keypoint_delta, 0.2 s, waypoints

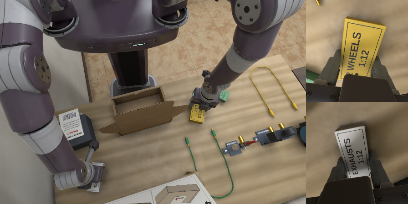R -204 706 -10, 0 100 0, -100 0 8, 44. L 212 707 260, 0 100 0, -97 0 23, 57. Base. Camera 729, 1 93 37, 100 -2 0

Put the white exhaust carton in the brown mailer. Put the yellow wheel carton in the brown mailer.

R500499500493500501506500500 L500499500506501498494500502 B501500500
